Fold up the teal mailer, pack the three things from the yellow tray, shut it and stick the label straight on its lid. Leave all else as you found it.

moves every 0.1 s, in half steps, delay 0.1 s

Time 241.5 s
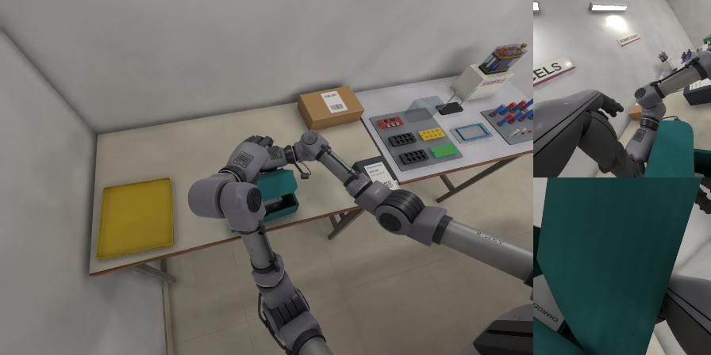C561 R497688362442581501422444472000t513547622i521552626m505552625r489551622l471552609e592642310 L504639340522589540457546422096t515512623i526395624m505393625r484394622l461399604e519659254

R501500499500502500500t505521490i499485493m500493497
R503502503500506500500t505524487i499482492m500492496 L505514490497502503500
R509502508500510500500t506527485i498481491m500491495 L513534478490506506500
R511500506500510500500t506529483i498479490m500490495 L514542480490504506500
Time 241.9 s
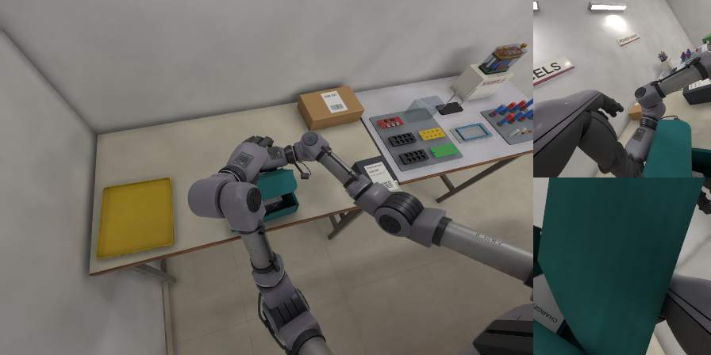C561 R497688362442581502421444474000t513547622i521552626m505552625r489551622l471552609e592644308 L504640339522589539456545422096t515512623i526395624m505393625r484394622l461399604e519659254

Rt506528484i498480490 L509538489494502502500
Rt505519489i499485493m500493496 L503538497496502501500
Rt503511494i499491496m500496498 L500536503497500503500
Rt502503498i500495498m500499499 L500538506497500503500
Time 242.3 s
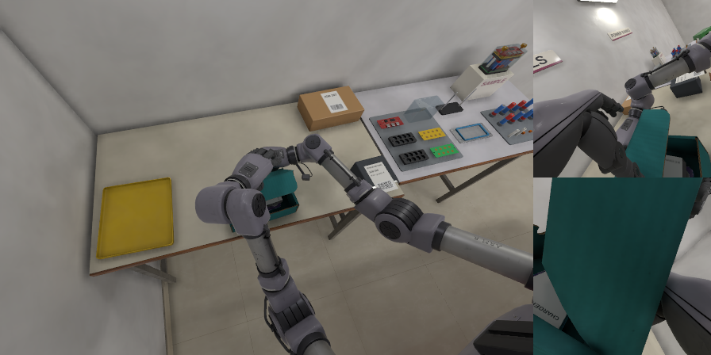C561 R498688363442582504420445477000t513548622i521551625m505553625r489551622l471552609e593647306 L506649336520592533453539421096t515512623i526395624m505393625r484394622l461399604e522662252

Rt501497500i500499500m500501500 L500540506494500502500
L500540506493500504500
L501542504493500507500
L504542502493500507500
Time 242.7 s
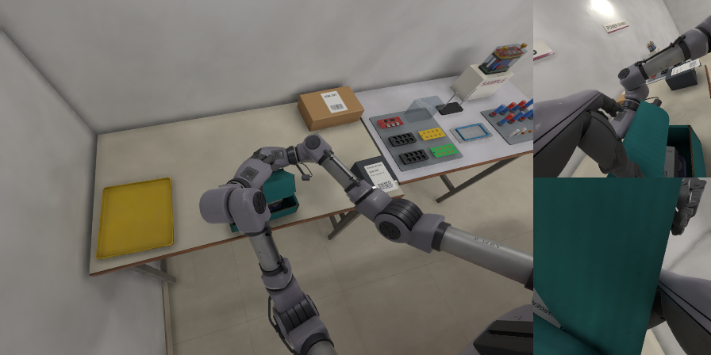C561 R498688363442581505420444477000t513543622i521552626m505553625r489551622l471552609e593647306 L506657337518594529453534419096t516513623i526395624m505393625r484394622l461399604e525664252

L504540499491500505500t498498501
L504538496491502505500t498496501
Rt502508497i500495498m500497499 L504538496491502505500
Rt503515494i499491496m500495498 L503538497494500505500t498495502
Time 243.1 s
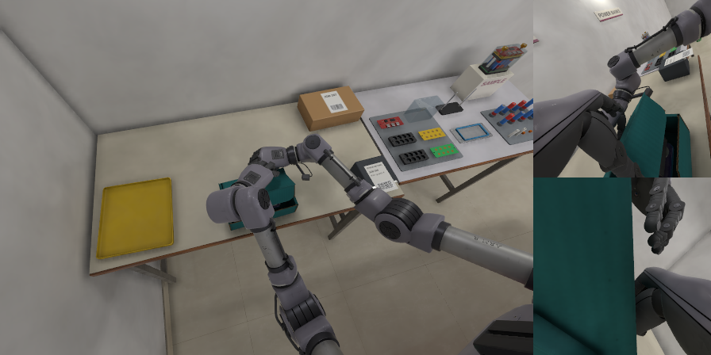C561 R498688363442581504420444477000t513543622i521552626m505553625r489551622l471552609e593647306 L507666336514596522451526417096t516515622i526395624m505393625r484394622l461399604e530665252

Rt503514495 L503540497497500503500
L502536496t498494502
Rt504514495i499490496m500495498 L502532496
Rt504518493i499488495m500494497 L504526489t497493502
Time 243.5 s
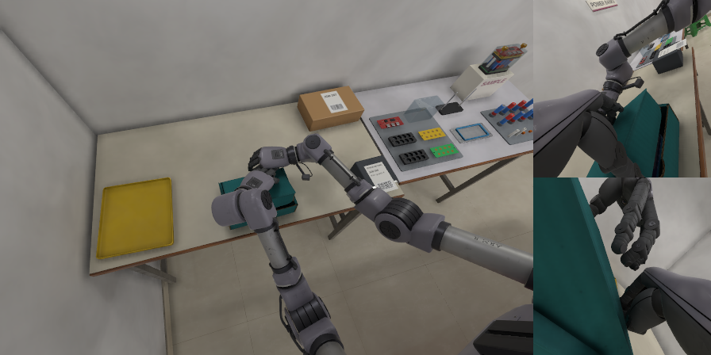C561 R498688363442581505420445477000t513545622i521551625m505553625r489551622l471552609e593647306 L507674335511598519451522416096t516514622i526395624m505393625r484394622l461399604e532666250

Rt505522490i499485493m500492496 L507518481504498499500
Rt506524488i499483492 L506514476506496498500t497493502
Rt507527486i499482491m500490495 L504518475504494496500
Rt507528484i498481490m500489494 L503526479503496497500
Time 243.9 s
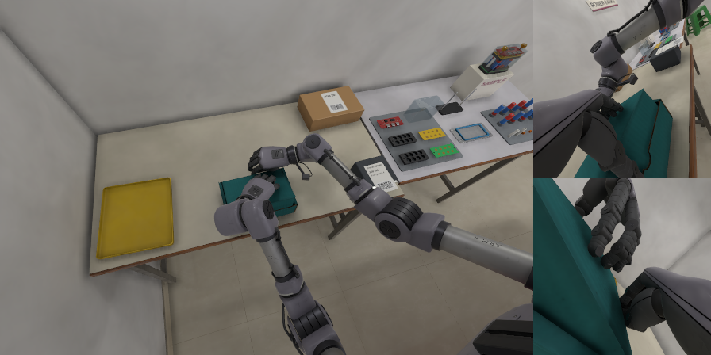C561 R498688363442581504420444477000t512547622i521551625m505553626r489551622l471552609e593647306 L508679331511597521453524415096t513509624i526393624m505393625r484394622l461399604e535670245

L502536487501498499500t501500500
Rm500489494 L502538493501498499500t501502500i499505502
L500538494501500499500t502504499
L500526497501500499500i500503501m500502500
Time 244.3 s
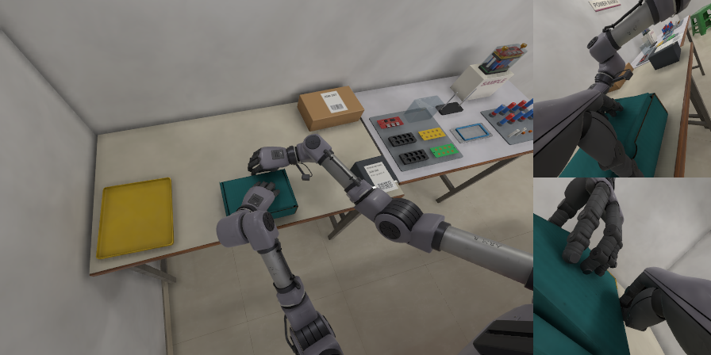C561 R498688363442581504420444477000t512549621i521550625m505554626r489551622l471552609e593647306 L509685329512596524456527414096t513508624i526394624m505392625r484394622l461399604e536674240

Rt507522488i499484493m500490495 L499514499t501502499i500501500
Rt505514493i499489496m500493497
Rt503506497i499494498m500496498 Lm500505502
Rt502498500i500498499m500498499 Lt500501500m500506502
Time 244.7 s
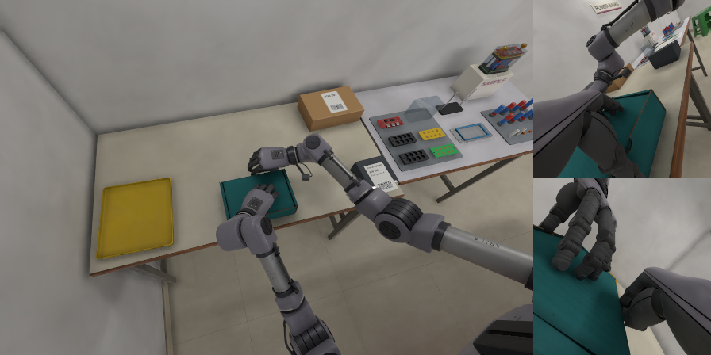C561 R498688363442581505420444477000t512548622i521551626m505554626r489551622l471552609e593647306 L509687329513596526456530415096t515511623i526394624m505391624r484394622l461399604e536675237

Rt502496500i500499500m500499500
Rt501498500 Lm500507502
Rt501499500 Lm500507503
Li500505502r500501500l500501501
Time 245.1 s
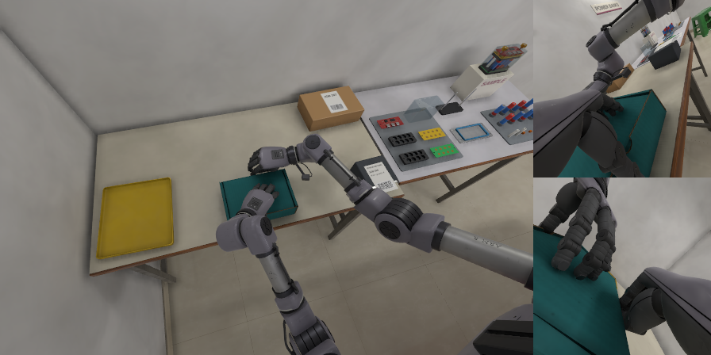C561 R498688363442581505420444477000t513543622i521552626m505554626r489551622l471552609e593647306 L509687329513595527456530415096t515512623i526394624m505391624r484394622l461399604e536675237

R505488509t501497500i500505501m500502499r500503500l499503500 L500496497t500496501i499509502m500508501r500504500l501504502
R513472523t501487501i501512502m500508500r499508500l498512501 L500478494496500501500t500495501r500505500
R536460529t501479501i502521501m500513500r498519501l497515501 L482456495501506499500t500495501m500506500r500505500l500502501
R562456528t500481501i502520500m500516500r499515500l497516500 L455440494509512492500t500494501i500503500m500504500r500505500l500501501
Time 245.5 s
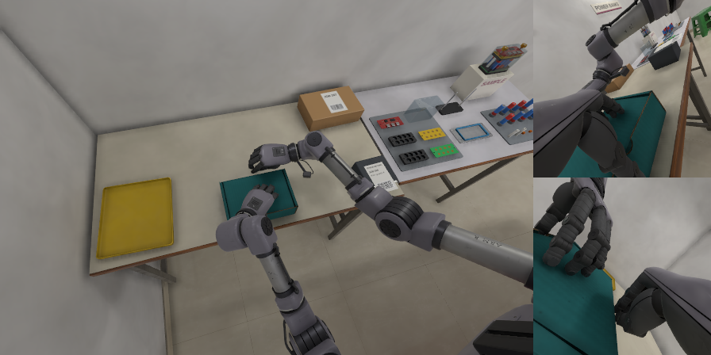C561 R500685365442581505420444477001t513539622i521554627m505556626r489554622l470556610e594646308 L509685328513596526456529415094t515509624i525402626m505398625r484397622l461402606e536675238

R579464526m500512500l498510499 L435436490516516488500t500494500i500503499m500505500r500505500l500501501
R590472527t501495501r499506499l499506499 L426436488519520486500t500495500m500505500r500505500l501504502
R595474520t501499501i500501499 L431444491519518486500t500496500i500503500m500505500r500505500l501504502
R594470510 L444454494516514488500t500495500i499506500m500505500r500505500
